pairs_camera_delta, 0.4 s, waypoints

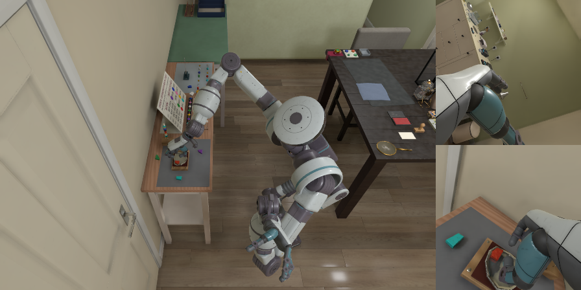R -252 73 1753, -4 66 75, -100 4 -8, 14, tips 24 34 133, 26 82 136, 9 54 93. L 170 404 992, -59 49 -64, -78 -53 32, 119, tips 21 13 152, 30 -130 154, 6 -130 154. Base. Camera 1434, -1 -65 -76

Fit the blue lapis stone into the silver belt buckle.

R: position x=+6 y=-91 z=+42 rotation rx=+0.0 ry=-5.7 rz=+4.2 grip=+6 thumb thumb_x=+0 thumb_y=-3 thumb_z=+0 index index_x=-1 index_y=+3 index_z=+0 middle middle_x=+0 middle_y=+0 middle_z=-1 | L: position x=+0 y=-1 z=+0 | base forward=+0 left=+0 turn_left=+0.0
